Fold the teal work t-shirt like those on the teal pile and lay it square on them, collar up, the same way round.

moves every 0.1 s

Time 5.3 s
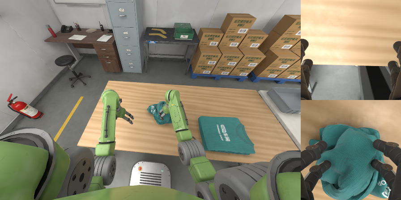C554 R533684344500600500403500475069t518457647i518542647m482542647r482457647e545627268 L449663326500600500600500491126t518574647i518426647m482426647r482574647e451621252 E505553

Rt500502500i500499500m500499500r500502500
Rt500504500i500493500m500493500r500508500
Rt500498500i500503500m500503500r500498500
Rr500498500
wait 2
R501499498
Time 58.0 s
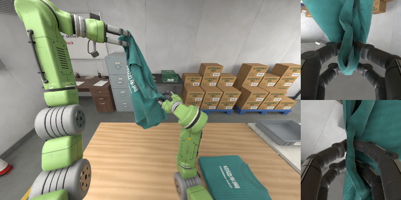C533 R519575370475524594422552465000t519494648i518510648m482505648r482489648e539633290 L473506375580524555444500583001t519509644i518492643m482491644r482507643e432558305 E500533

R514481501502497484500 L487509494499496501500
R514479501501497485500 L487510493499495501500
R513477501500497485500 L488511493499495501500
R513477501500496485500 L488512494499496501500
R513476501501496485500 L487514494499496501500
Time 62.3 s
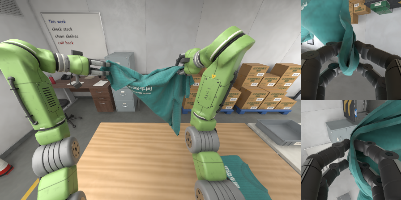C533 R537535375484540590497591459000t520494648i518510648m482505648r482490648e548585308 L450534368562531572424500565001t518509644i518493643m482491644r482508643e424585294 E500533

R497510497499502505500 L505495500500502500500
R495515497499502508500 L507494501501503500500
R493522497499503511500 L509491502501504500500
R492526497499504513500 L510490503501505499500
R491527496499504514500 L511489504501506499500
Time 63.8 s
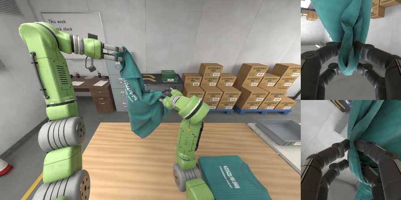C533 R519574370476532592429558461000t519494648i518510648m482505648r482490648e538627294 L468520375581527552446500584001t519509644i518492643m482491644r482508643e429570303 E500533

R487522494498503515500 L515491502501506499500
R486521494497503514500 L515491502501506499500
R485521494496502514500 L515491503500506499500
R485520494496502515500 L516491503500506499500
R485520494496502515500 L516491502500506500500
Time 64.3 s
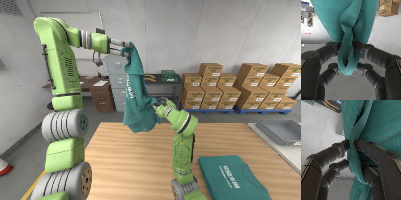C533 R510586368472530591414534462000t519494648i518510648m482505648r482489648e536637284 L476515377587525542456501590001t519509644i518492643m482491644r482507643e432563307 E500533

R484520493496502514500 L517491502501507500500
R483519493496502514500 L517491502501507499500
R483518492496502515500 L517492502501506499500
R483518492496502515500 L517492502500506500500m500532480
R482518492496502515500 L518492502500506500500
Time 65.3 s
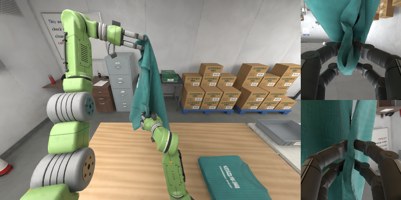C533 R493603362465528589406488467000t519494648i518510648m482505648r482490648e535649267 L492509380594524523476500597001t519509644i518492643m482491644r482507643e440549312 E500533

hold
R500500498 L501498498501500499500
hold
hold
hold
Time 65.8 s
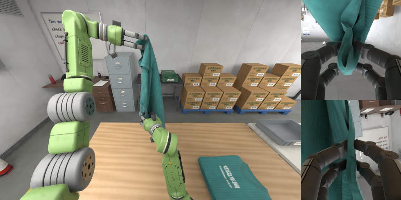C533 R493603362465527589406487467000t519494648i518510648m482505648r482490648e535649266 L492509380594524523476500597001t519509644i518492643m482491644r482507643e440549312 E500533

hold
hold
hold
hold
hold
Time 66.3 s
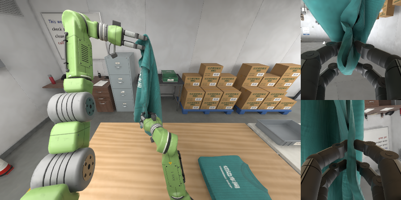C533 R493603362465527589406487467000t519494648i518510648m482505648r482490648e535649266 L492509380594524523476500597001t519509644i518492643m482491644r482507643e440549312 E500533

hold
hold
hold
hold
hold
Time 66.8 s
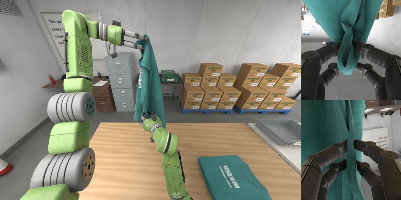C533 R493603362465527589407487467000t519494648i518510648m482505648r482490648e535649266 L492509380594524523476500597001t519509644i518492643m482491644r482507643e440549312 E500533

hold
hold
hold
hold
hold
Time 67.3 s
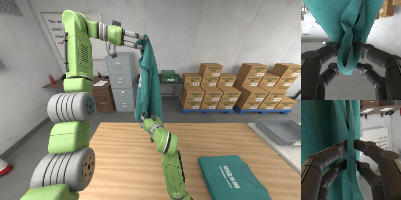C533 R493603362465527589407487467000t519494648i518510648m482505648r482490648e535649266 L492509380594524523476500597001t519509644i518492643m482491644r482507643e440549312 E500533

hold
hold
hold
hold
Rr500541471
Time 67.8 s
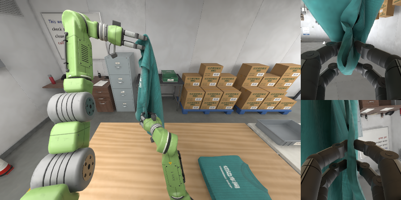C533 R493603362465527589407487467000t519494648i518510648m482505648r482490648e535649266 L492509380594524523476500597001t519509644i518492643m482491644r482507643e440549312 E500533

Rt500523485i500466478m500467476r500534478
Rt500503495i500488492m500491492r500512492
Rt500486499i500509498m500514498r500491498
Rt500482499i500515499m500519499r500486499
Rt500482500i500518501m500520500r500483501
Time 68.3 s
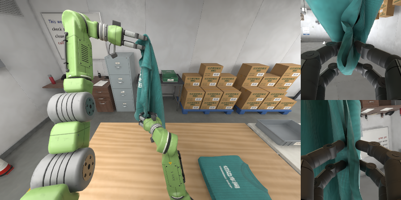C533 R493603362465527589407487467022t519480646i518518646m482518646r482481646e535649266 L492509380594524523476500597001t519509644i518492643m482491644r482507643e440549312 E500533

Rt500492500i500510501m500511500r500490501
Rt500499500m500503500r500497500
Ri500500501
Rt500503499i500495499m500495499r500505499
Rt500509498i500486496m500487497r500514496
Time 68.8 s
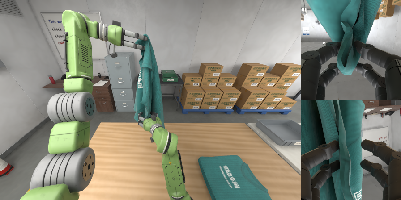C533 R493603362465527589407487467029t519477646i518522646m482522646r482478646e535649266 L492509380594524523476500597001t519509644i518492643m482491644r482507643e440549312 E500533

Rt500513496i500480493m500481494r500520493
Rt500497501i500504501m500504501r500496501
Rm500510503
hold
Rt500497501
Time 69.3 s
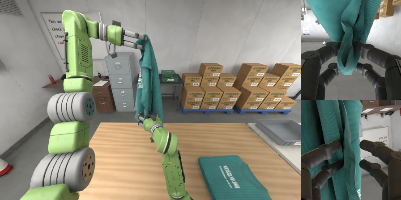C533 R493603362465527589407487467030t519476646i518522646m482523646r482477646e535649266 L492509380594524523476500597001t519509644i518492643m482491644r482507643e440549312 E500533

Rr500498501
hold
hold
hold
hold
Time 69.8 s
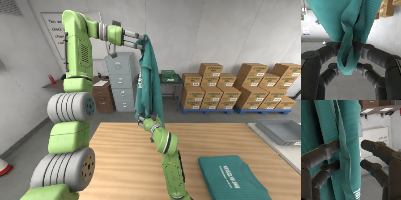C533 R493603362465527589407487467031t519476646i518523646m482523646r482476647e535649266 L492509380594524523476500597001t519509644i518492643m482491644r482507643e440549312 E500533

hold
hold
hold
hold
hold
hold
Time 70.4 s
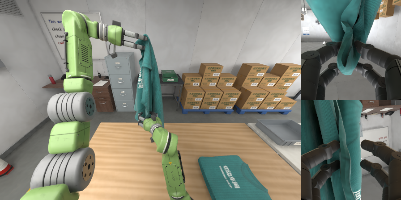C533 R493603362465527589407487467031t519476646i518523646m482523646r482476647e535649266 L492509380594524523476500597001t519509644i518492643m482491644r482507643e440549312 E500533

hold
hold
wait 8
R500499498
R498499498501500500500m500499500r500501500
R495499497502500499500t500501500m500500501
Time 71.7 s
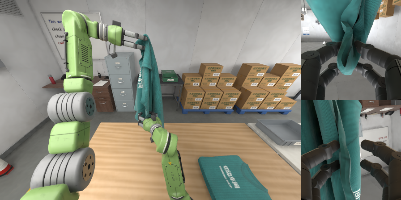C533 R492603362465527590407487467031t519476646i518523646m482523646r482476647e535649266 L492509380594524523476500597001t519509644i518492643m482491644r482507643e440549312 E500533

R493499496502499499500t499500500
R491498495503499498500t500505499i500494499m500494498r500507498
R489498494504499498500t500509498i500487497m500487496r500513496
R488499494504499498500t500512496i500482494m500482493r500518494
R488499494503499498500t500509497i500487496m500487496r500513496
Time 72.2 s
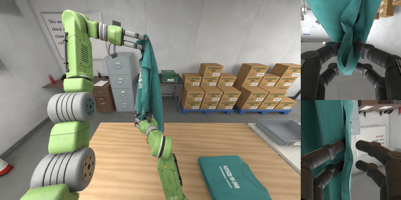C533 R487603360464523590407492465011t518485644i518512644m482512643r482488643e533650263 L492509380594524523476500597001t519509644i518492643m482491644r482507643e440549312 E500533

R489498495503499498500t500494502i500509503m500509503r500491503
R492498496503500498500m500514505r500486505
R496499497m500514504r500486504
Rm500505501r500494501
Rr500499500
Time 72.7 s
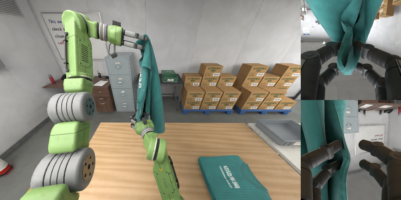C533 R483602359464521591407496464025t518479646i518520646m482522647r482478647e532650262 L492509380594524523476500597001t519509644i518492643m482491644r482507643e440549312 E500533

hold
hold
hold
hold
hold
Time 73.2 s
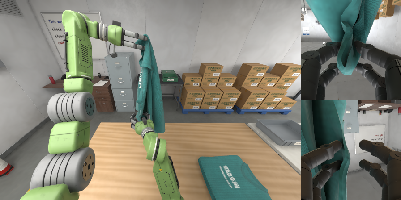C533 R483602359464521591407496464026t518479646i518521646m482522646r482478647e532650262 L492509380594524523476500597001t519509644i518492643m482491644r482507643e440549312 E500533

hold
hold
Lt500478488
hold
hold
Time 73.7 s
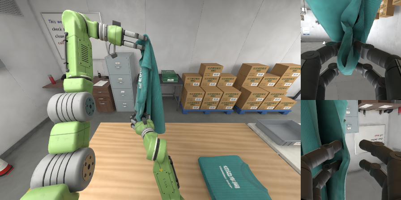C533 R483602359464521591407496464026t518479646i518521646m482522646r482478647e532650262 L492509380594524523476500597001t519509644i518492643m482491644r482507643e440549312 E500533

Lr500470481
hold
hold
hold
hold
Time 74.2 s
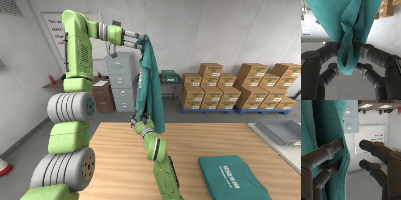C533 R483602359464521591407496464026t518479646i518521646m482522646r482478647e532650262 L492509380594524523476500597001t519509644i518492643m482491644r482507643e440549312 E500533

hold
hold
hold
hold
hold
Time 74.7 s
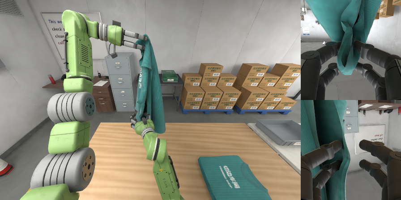C533 R483602359464521591407496464026t518479646i518521646m482522646r482478647e532650262 L492509380594524523476500597001t519509644i518492643m482491644r482507643e440549312 E500533

hold
hold
hold
R500500501t500501500i500499500m500499500r500501500
R499500503t500503499i500496499m500496499r500505499
R499500503t500512496i500483494m500483494r500517494
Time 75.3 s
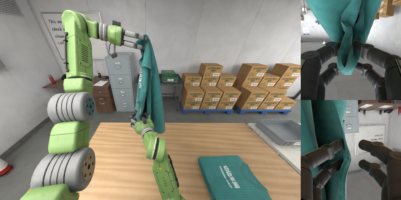C533 R482603360464521591407496464022t518481646i518519646m482519646r482481646e532650263 L492509380594524523476500597001t519509644i518492643m482491644r482507643e440549312 E500533

R499500503t500504500i500497500m500496500r500504500
R499500502t500505499i500492498m500492498r500508498
Rt500512495i500482492m500483493r500518492
Rt500497502i500504502m500504502r500496502
Rt500496503i500506504m500507504r500493504
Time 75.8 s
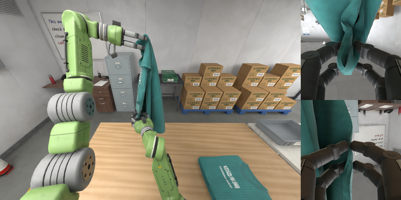C533 R482603361464521591407496464004t518488645i518509644m482510644r482490644e532649263 L492509380594524523476500597001t519509644i518492643m482491644r482507643e440549312 E500533

Rt500499501i500500501m500499500r500501500
Rt500514494i500480491m500480491r500520491
Rt500524487i500467480m500466480r500534480
Rt500497502i500506503m500506503r500495503
Rt500505499i500491497m500491497r500509497
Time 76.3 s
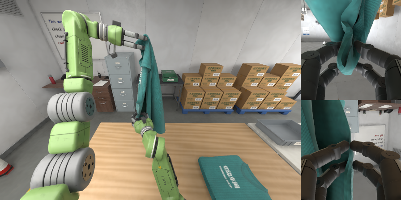C533 R482603361464521591407496464000t518490645i518507644m482509644r482492645e532649264 L492509380594524523476500597001t519509644i518492643m482491644r482507643e440549312 E500533

Rt500515493i500478488m500477488r500523488
Rt500524486i500467478m500467478r500533478
Rr500533478
Rm500467479
hold
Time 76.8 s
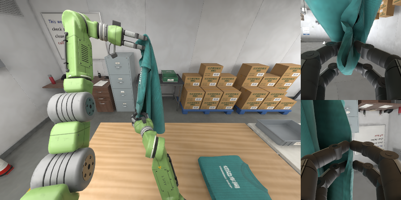C533 R482603361464521591407496464000t518492644i518505644m482508644r482492644e531649264 L492509380594524523476500597001t519509644i518492643m482491644r482507643e440549312 E500533

hold
hold
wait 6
R503498499500500499500 L499500499501499501500
R505496499500501497500 L497501500503499501500
R508492500501501495500 L493502501505498502500
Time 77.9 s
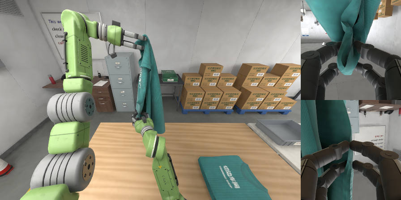C533 R483602361465522591406498465000t518492644i518505644m482508644r482492644e531649264 L491509380594524525475498597001t519509644i518492643m482491644r482507643e440550312 E500533

R512489501501501493500 L489503503507496504500
R516485502502502490500 L485504505509494506500
R519482502502503487500 L482506506511493506500
R520482503502503486500 L481507507513492507500i500531481
R519481503502503486500 L481507508513492507500
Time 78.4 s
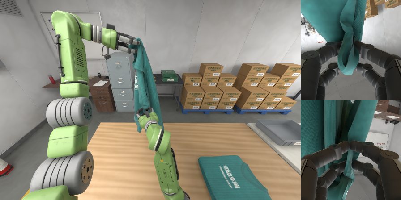C533 R492595363473525593407518469000t518493644i518505644m482508644r482492645e529645271 L482513385587528540466477591001t519509644i518492643m482491644r482507643e436555312 E500533

R518481502502503486500 L482506507512493507500
R518481502501503486500 L483507507512493507500
R518481502502503486500 L484507507513492507500t500477487
R517481502502503486500 L486507507513492507500
R515480501502503486500 L487507507512492507500r500469481
